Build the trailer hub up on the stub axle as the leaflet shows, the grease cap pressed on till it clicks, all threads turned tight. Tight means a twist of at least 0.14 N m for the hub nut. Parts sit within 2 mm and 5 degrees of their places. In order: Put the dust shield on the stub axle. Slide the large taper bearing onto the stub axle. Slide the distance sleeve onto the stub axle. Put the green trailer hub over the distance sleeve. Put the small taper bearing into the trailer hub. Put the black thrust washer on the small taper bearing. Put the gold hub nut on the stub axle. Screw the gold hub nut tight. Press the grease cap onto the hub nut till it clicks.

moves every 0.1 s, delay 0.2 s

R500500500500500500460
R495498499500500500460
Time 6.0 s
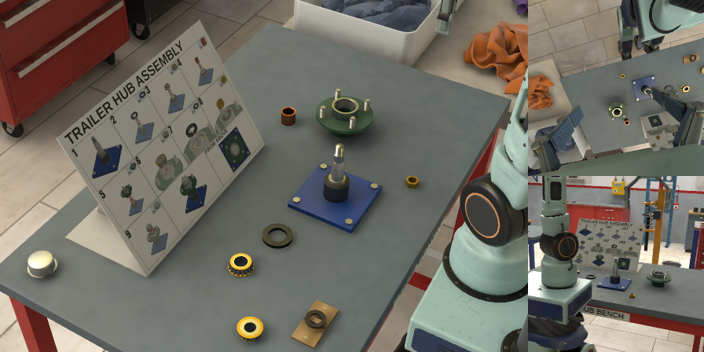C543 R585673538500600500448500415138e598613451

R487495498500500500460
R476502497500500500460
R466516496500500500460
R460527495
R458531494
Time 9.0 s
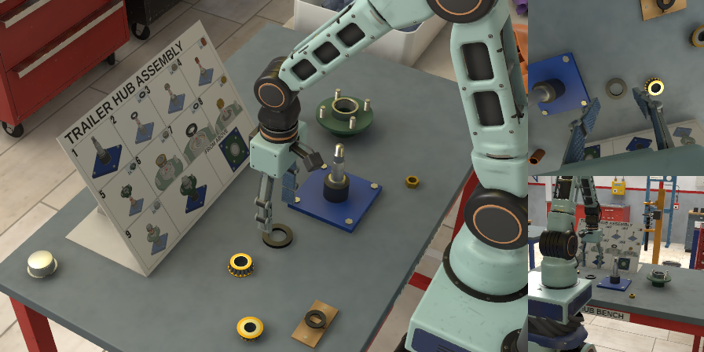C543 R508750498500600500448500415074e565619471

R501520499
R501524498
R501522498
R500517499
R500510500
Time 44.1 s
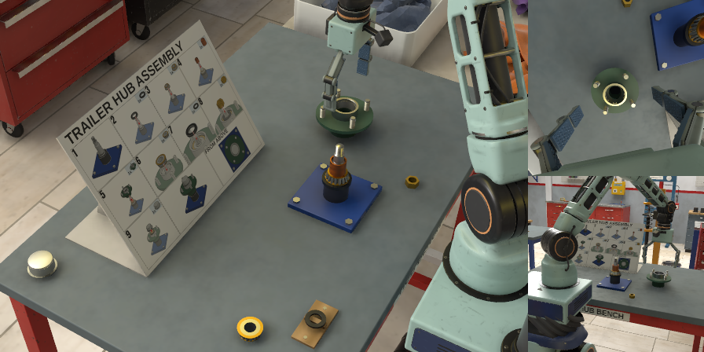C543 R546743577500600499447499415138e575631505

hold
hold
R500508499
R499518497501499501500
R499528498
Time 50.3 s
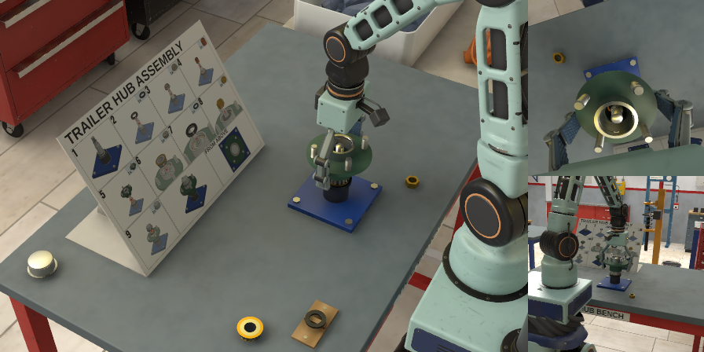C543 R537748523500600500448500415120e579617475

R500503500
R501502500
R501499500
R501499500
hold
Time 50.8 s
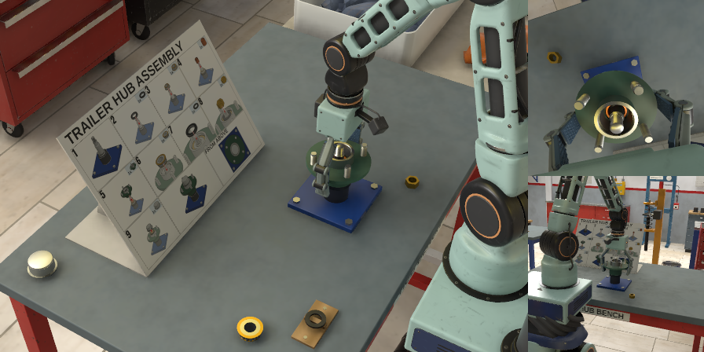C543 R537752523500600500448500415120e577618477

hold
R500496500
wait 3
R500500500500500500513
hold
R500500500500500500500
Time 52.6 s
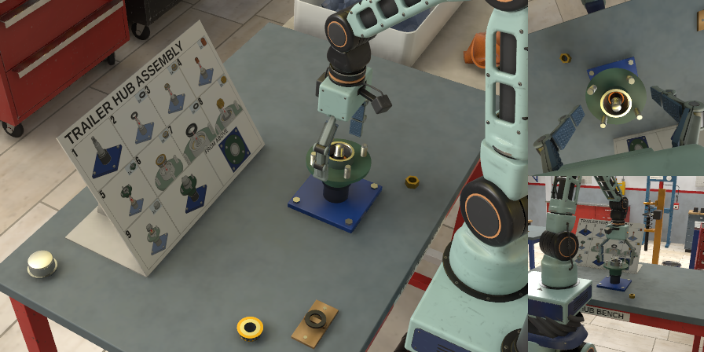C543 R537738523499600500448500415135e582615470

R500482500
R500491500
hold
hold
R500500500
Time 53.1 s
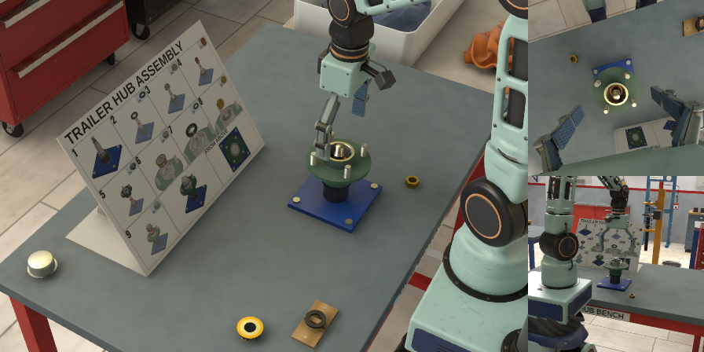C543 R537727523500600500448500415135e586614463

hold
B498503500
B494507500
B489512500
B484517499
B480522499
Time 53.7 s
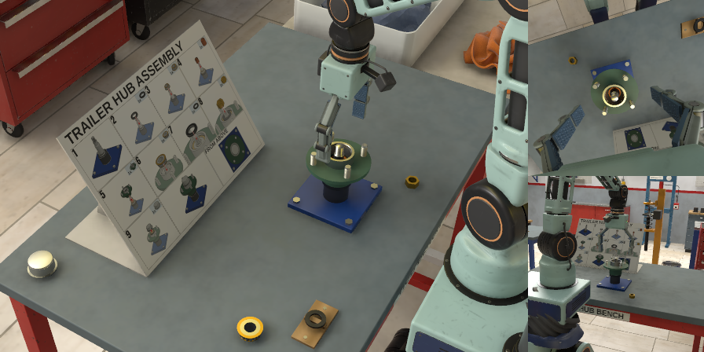C543 R537728520500600500448500415135e586614462

B477526499
B474529500
B471532500
B470534499
B468536499
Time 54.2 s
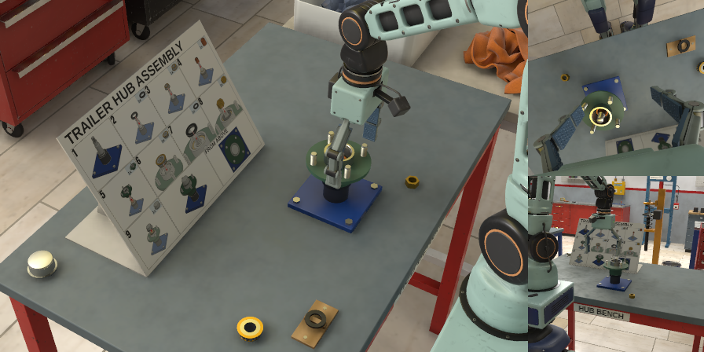C543 R541728502500600500448500415135e589614445

B467537499
B467536499
B468535499
B470534499
B472532499
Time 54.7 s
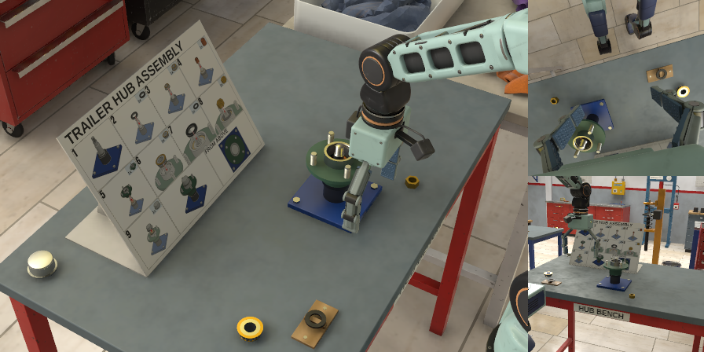C543 R546727476500600500447500415135e593614419

B474529499
B476526499
B480523500
B484518500
B488513500
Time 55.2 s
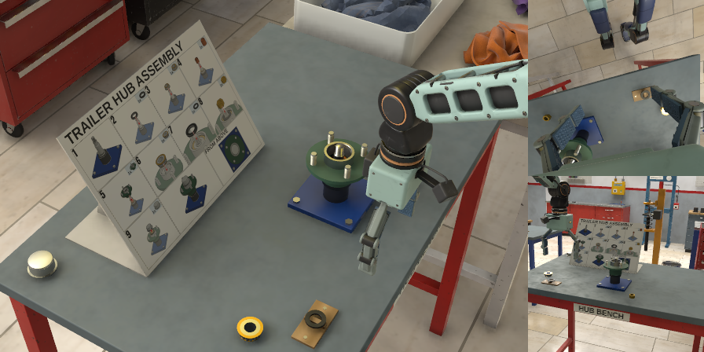C543 R550727455500600500447500415135e597614397

B492508499
hold
hold
hold
hold
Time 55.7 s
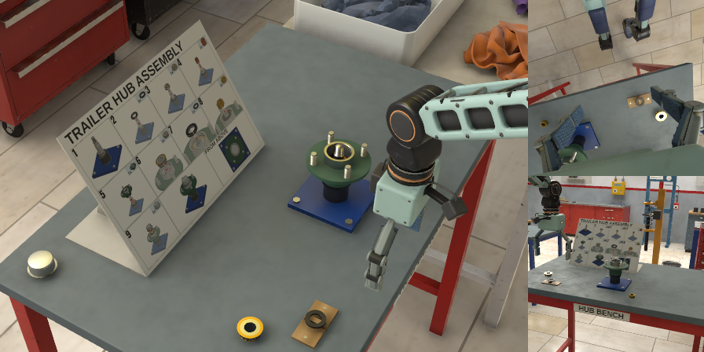C543 R551727448500600500447500415135e599614389

hold
R489504499
R477508498
R466512496
R459514495
R454516495
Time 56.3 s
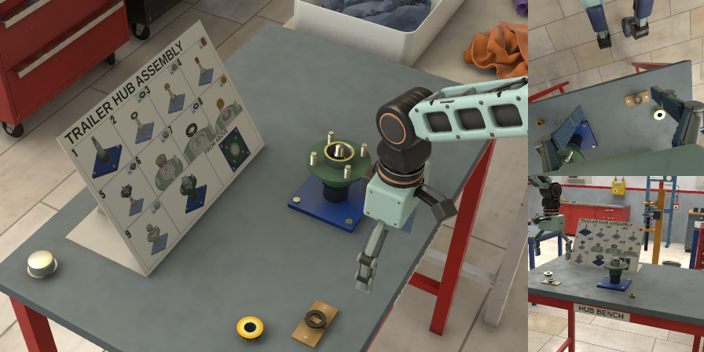C543 R546729448500600500447500415135e596614392

R451517495
R451517495
R452516495
R453517495
R453518495
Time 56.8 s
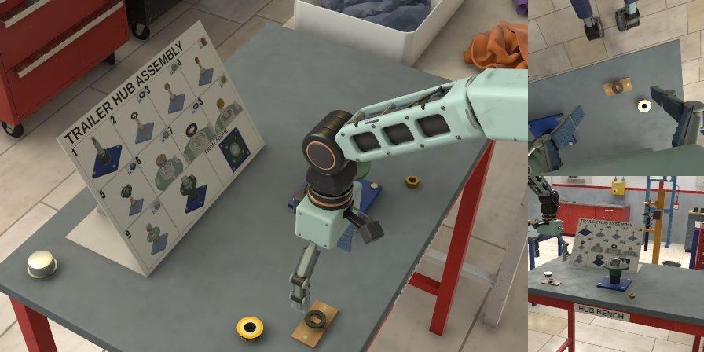C543 R521738446501600500447500415135e582620404

R459518496
R466518497
R477518498
R487516499
R495509500
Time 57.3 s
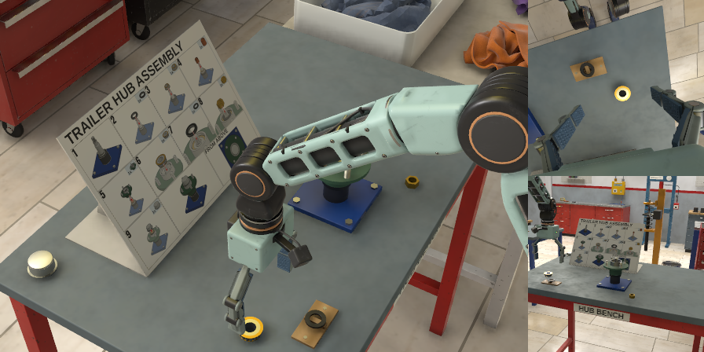C543 R498748444501600500447500415135e564630412

hold
R501500500
hold
R500500500500500500460
R500502500500500500460
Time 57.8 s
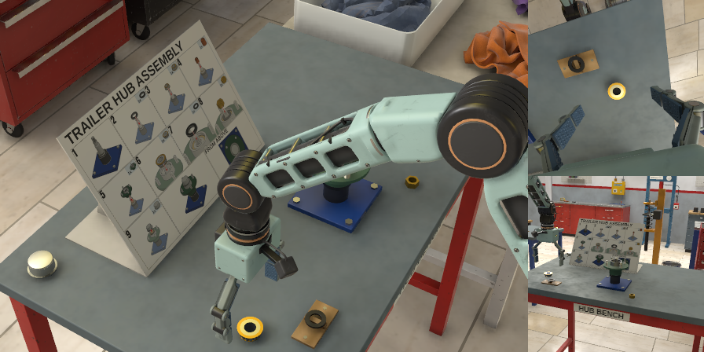C543 R494752444500600500447500415135e561633414

R500504499500500500460
R501505499500500500460
R501505499500500500460
R500505499500500500460
R500505499500500500473
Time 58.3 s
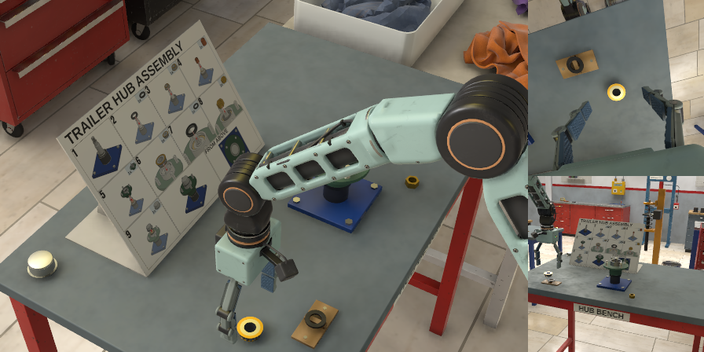C543 R495753443500600500447500415102e560633414

R500505499
R500504499
R500504499
R500505499
R500507500
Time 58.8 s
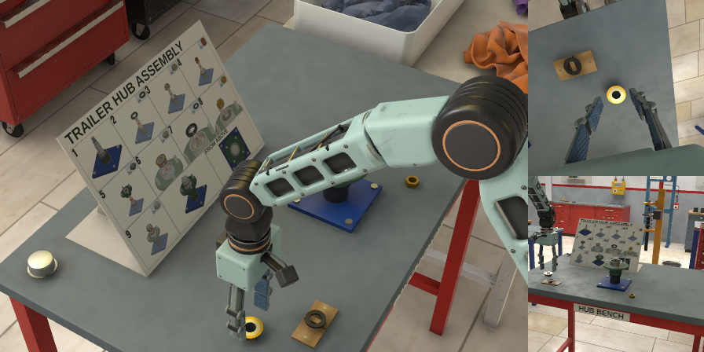C543 R495756443500600500447500415060e559634414

R500508500
R500508500
R500507500
hold
hold
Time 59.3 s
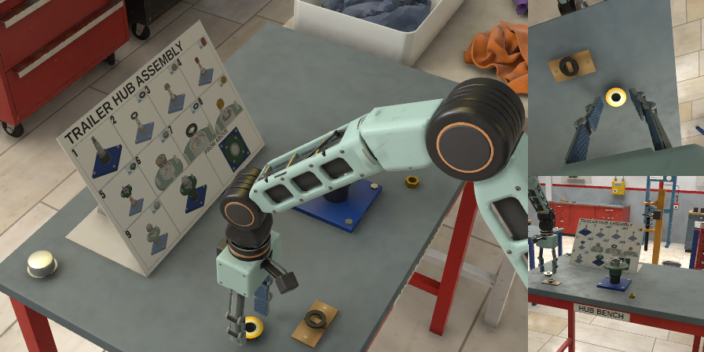C543 R495760443500600500447500415060e558635415

hold
R500500500500500500460
R500500500500500500460
R500500500500500500460
R500500500500500500460
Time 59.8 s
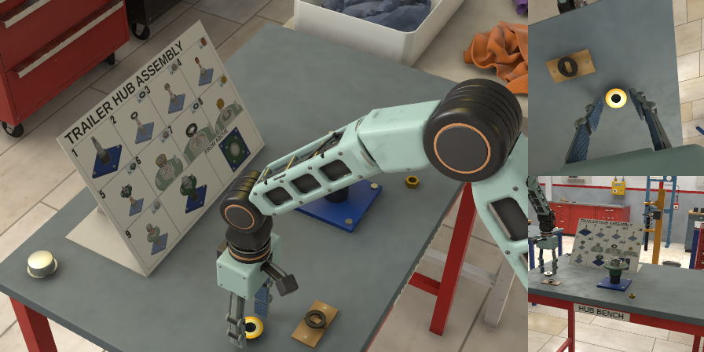C543 R495761443500600500447500415057e558636415

R500500500500500500460
R500500500500500500490
R500500500500500500490
R500500500500500500490
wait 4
R501490501
R503479505
R508471515
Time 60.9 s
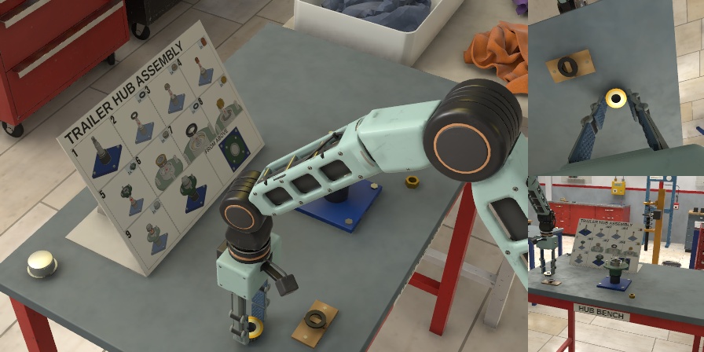C543 R495760443500600500447500415043e558636415

R512471525
R517473534
R520478538
R521481541
R521483541
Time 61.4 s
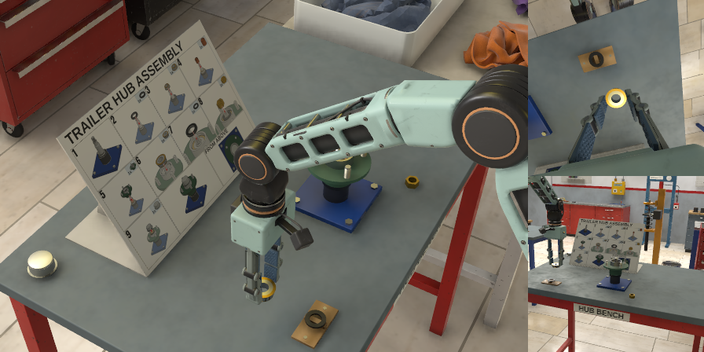C543 R501746455500600500447500415043e565631416

R522483542500500500500
R522483542
R521483542
R521483541
R521483541
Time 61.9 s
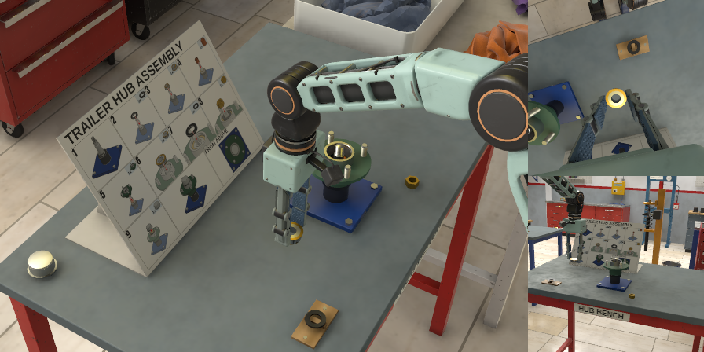C543 R513736478499600499447499415043e572631422

R521483542
R521484541
R521484541
R522483542
R521484540
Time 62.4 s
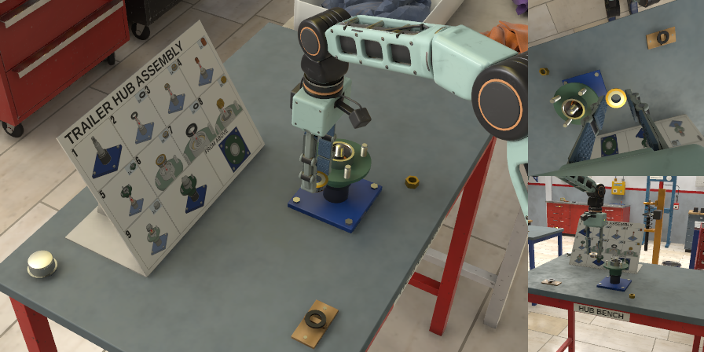C543 R525727500500600499447499415043e576635431

R519487536
R516492531
R512498524
R508504516
R504504508
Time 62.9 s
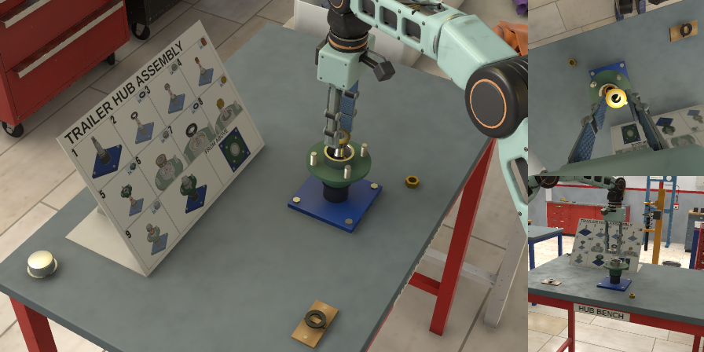C543 R536720519500600499447499415043e578644442

hold
hold
R498505499
R497511499
R498514500
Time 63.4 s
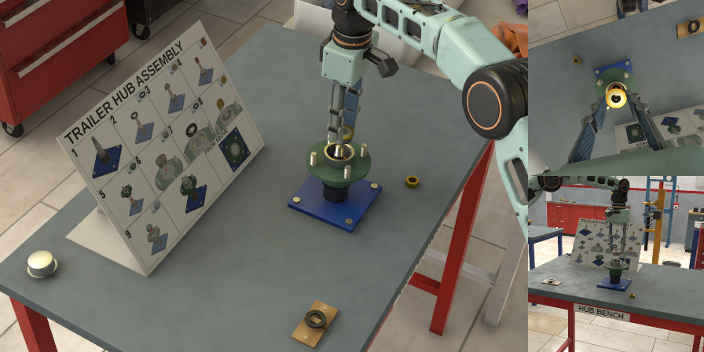C543 R537722522500600500447500415043e578647445

R500514500501500500500
R500513500
R500510500
R500508500
R500506500
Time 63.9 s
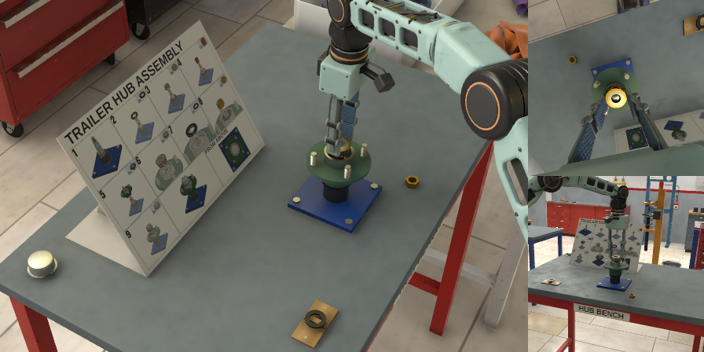C543 R536729522500600501447500415043e578648445

R500504500
R500503500
hold
R500501500
hold
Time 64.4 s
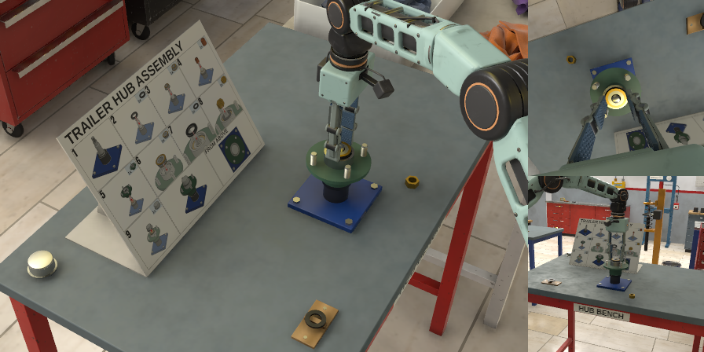C543 R536732522500600500447500415043e578648445

hold
R500500500500500500510
hold
hold
hold
hold
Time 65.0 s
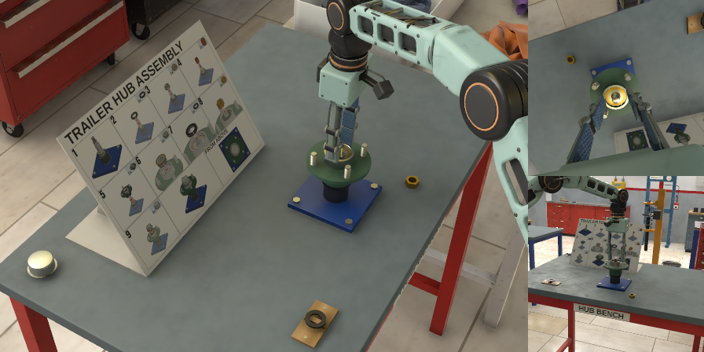C543 R536732522500600501447500415052e578648445

hold
R499488497
R498478491
R495479475e506479484
R493488460
R491498451
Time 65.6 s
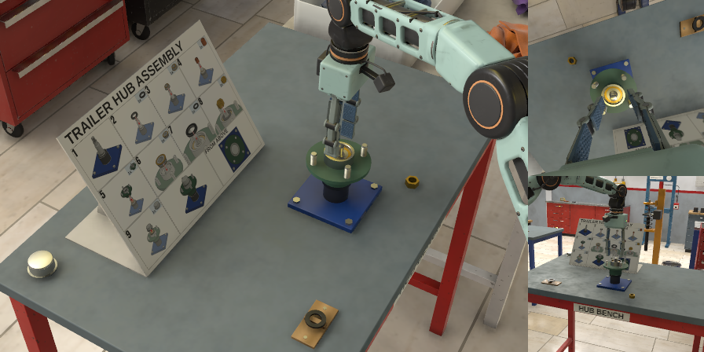C543 R536726519500600501447500415053e578646444

R491506449499500499500
R490511448
R490512448
R491512448
R491512447
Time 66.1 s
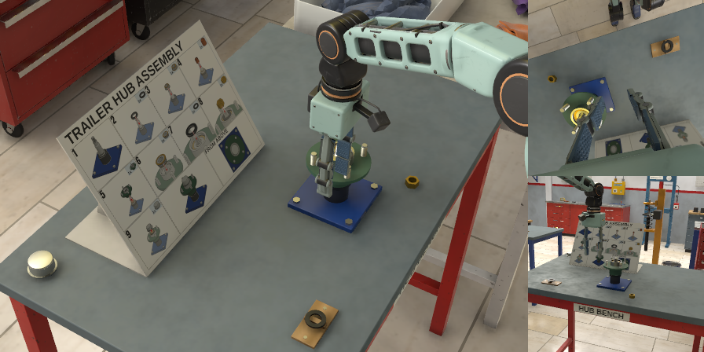C543 R531728493500600501447501415053e581631427

R491511448
R490512448
R491514449
R491518450
R493523459
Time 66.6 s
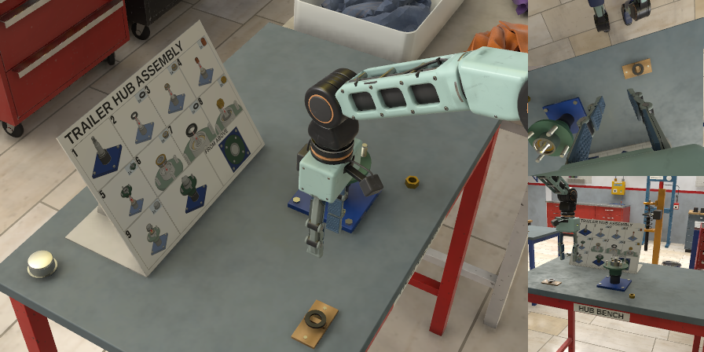C543 R525735464501600501447501415053e582623413

R495528471
R497527484
R498521493
R500512498
hold
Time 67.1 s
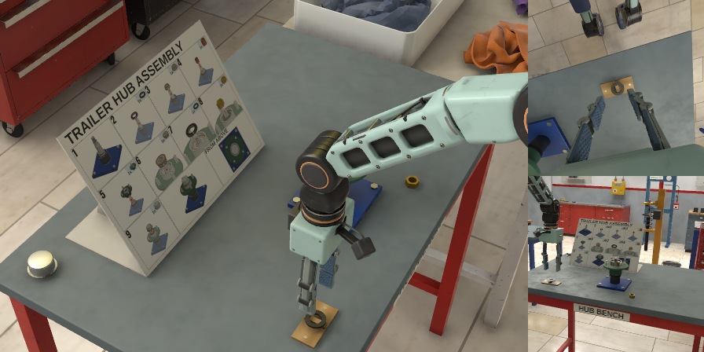C543 R522748447501600500447501415053e579622408

hold
hold
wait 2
R500506500
R499513499
R499519498
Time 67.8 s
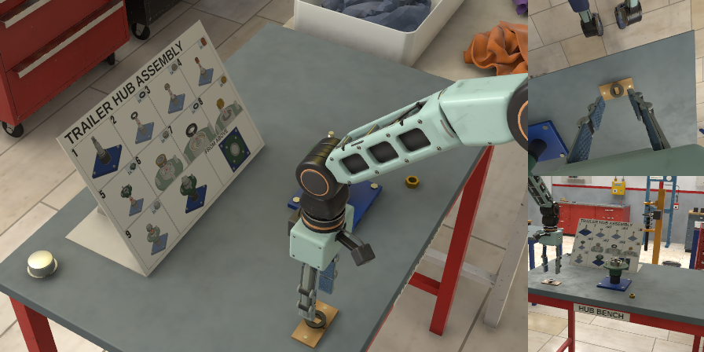C543 R522750447501600500447500415053e578623410

R500520498500500501500
R500517498
R500512499
R500506500
hold
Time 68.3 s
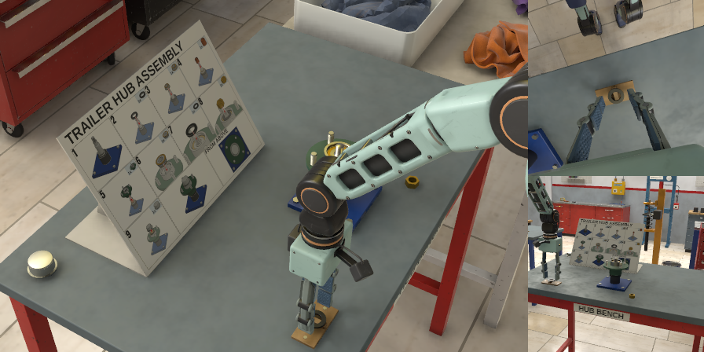C543 R522758446500600500447500415053e574626413

hold
hold
R500500500500500500460
R500500500500500500460
R500500500500500500460
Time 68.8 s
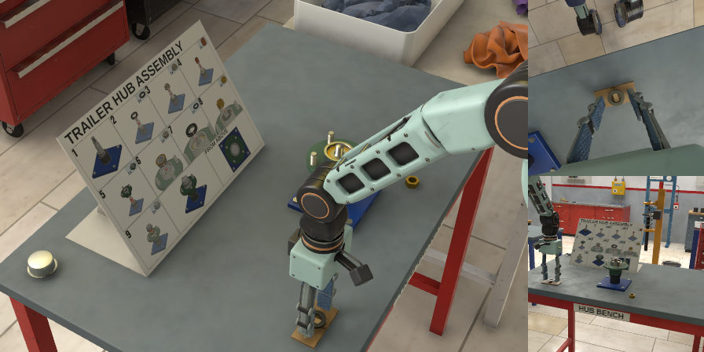C543 R522760446500600500447500415053e573626414

R500500500500500500460
R500500500500500500490
R500500500500500500490
R500500500500500500490
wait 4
R500489500
R500477503
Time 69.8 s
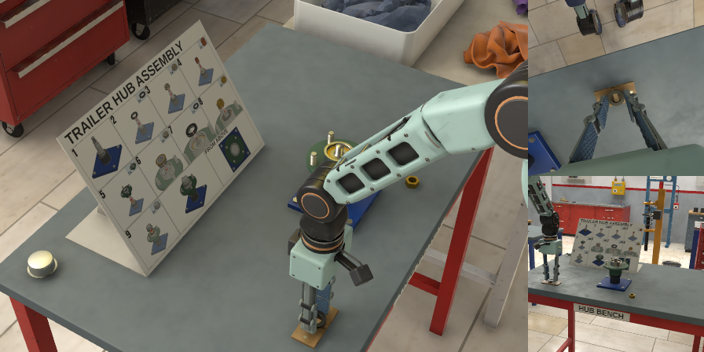C543 R522760446500600500447500415035e573626414

R501468510
R503465519
R506468531
R507474539
R508480544
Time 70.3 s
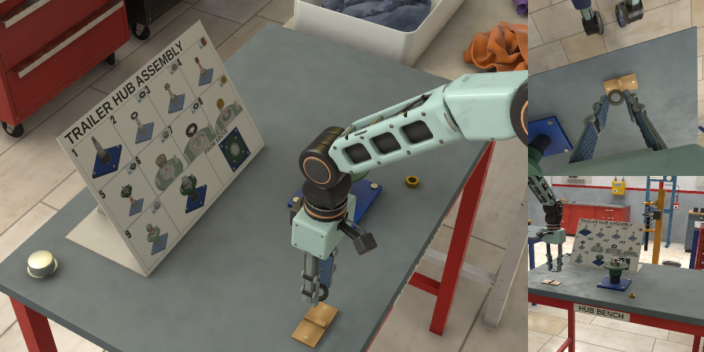C543 R523746452499600500447500415035e579623410

R508484546
R508485548
R508486548
R508486547
R508486546e501514525
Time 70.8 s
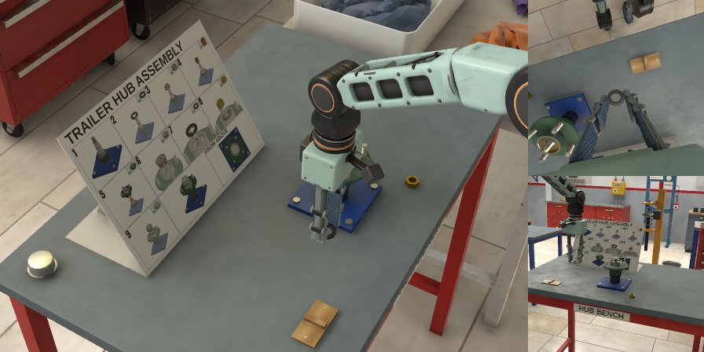C543 R527735477500600499447499415035e581626418

R508486547
R508486547
R508486545
R508487545
R507490542
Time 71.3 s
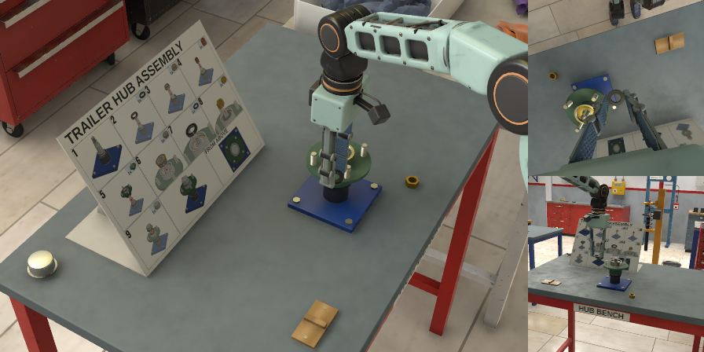C543 R532727502500600499447499415035e580634431

R506494535
R504500526
R503505517
R501504508
hold
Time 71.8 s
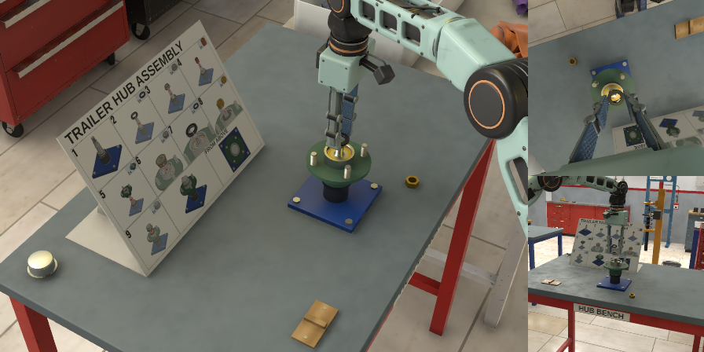C543 R536724521500600499447499415035e578647444

hold
R500500500500500499500
hold
hold
R500504499
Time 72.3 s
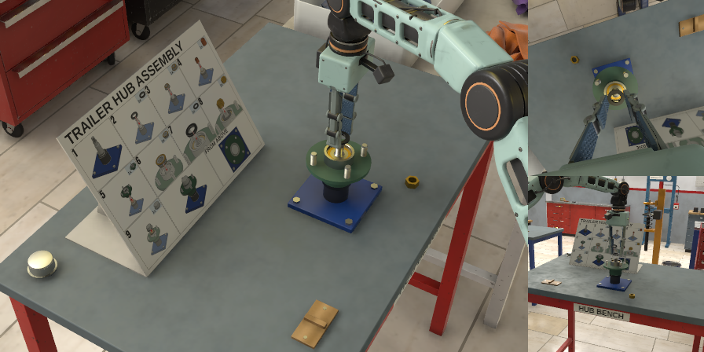C543 R536725523500600500447500415035e578649446

R501508499500500501500
R501511500
R500510501
R499510500
R500508500
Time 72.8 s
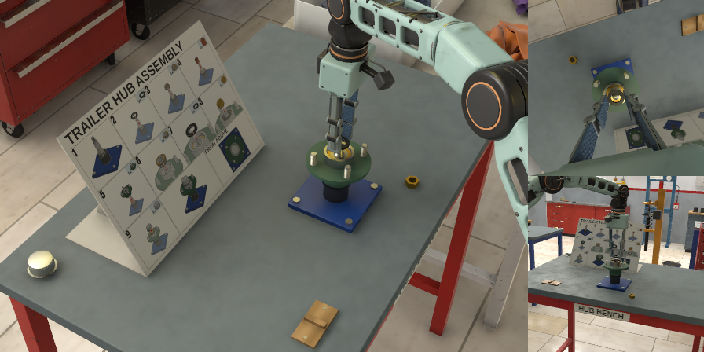C543 R536728522500600500447499415035e578649446

R500506500
R500504500
R500503500
hold
hold
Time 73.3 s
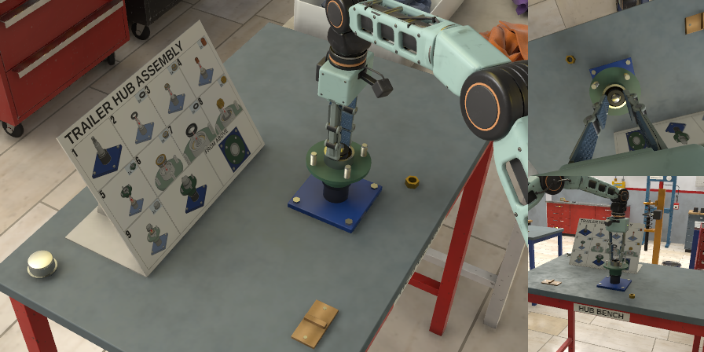C543 R536732522500600500447499415035e578649446

hold
R500500500500500500510
R500500500500500500509
hold
hold
hold
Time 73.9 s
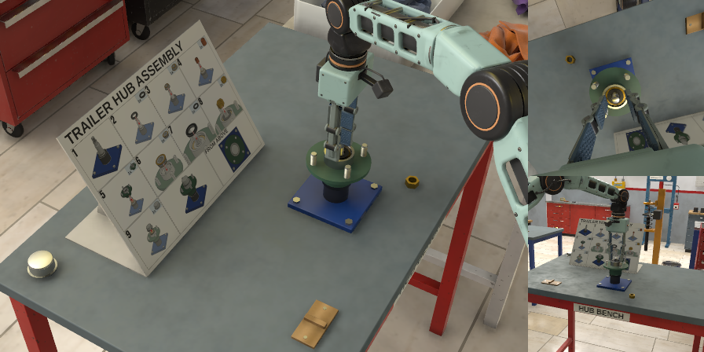C543 R536732522500600500447499415044e578649446

hold
R502489501500499500500
R507479502500498500500
R523480505500496500500
R537489510500493500500
R546500513500492500500
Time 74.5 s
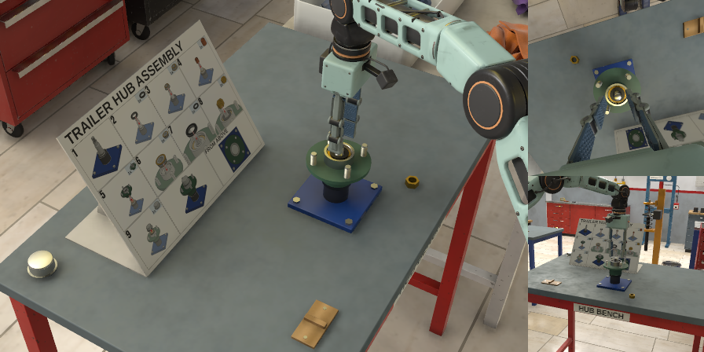C543 R538726523500600500449500414044e579648446

R548509513500492500500
R548516513500492499500
R545520512500492499500
R539528511501492500500
R532535509501492500500
